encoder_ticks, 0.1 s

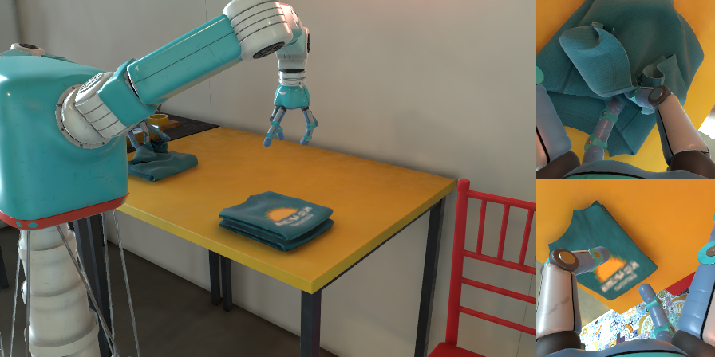R joints 123 81 -119 104 -64 75 -61, 450 -368 185, 1 0 -100, 11 -99 0, 48, tips 0 -31 123, 96 0 108, 0 30 123, -96 0 109. L joints 69 73 -75 117 -74 48 -35, 408 187 50, 1 -56 -83, 10 -83 55, 3, tips 0 7 123, 97 0 108, 0 -10 123, -102 0 103. Torso joints 372. Base. Camera -440 -1147 534, 67 65 -36, 69 -72 -1
3445,2970,695,3231,1316,2896,1350,48,0,-31,123,96,0,108,0,30,123,-96,0,109,2828,2882,1193,3381,1208,2597,1644,3,0,7,123,97,0,108,0,-10,123,-102,0,103,372,0,0,2048

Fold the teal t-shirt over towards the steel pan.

3445,2970,695,3231,1316,2896,1350,48,0,-31,123,96,0,109,0,31,123,-95,0,109,2823,2887,1195,3377,1214,2598,1632,0,0,4,121,97,0,107,0,-6,121,-102,0,103,372,0,0,2048
